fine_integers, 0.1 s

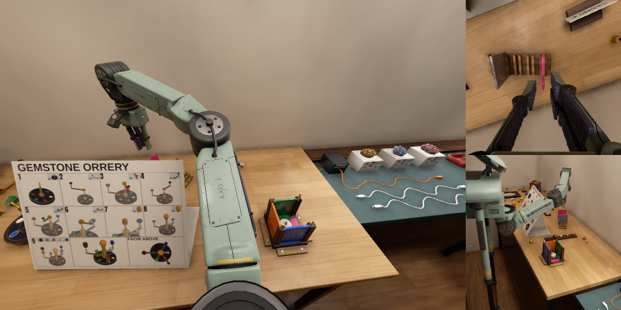R 709 405 168, 0 0 -100, 19 98 0, 22. Base. Camera 242 9 513, 78 8 -62, 10 -99 0
70886,40476,16829,2958,31246,-23,2199,0,0,0

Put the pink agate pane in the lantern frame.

70886,40476,12629,2960,31267,8,2200,-7,2,0
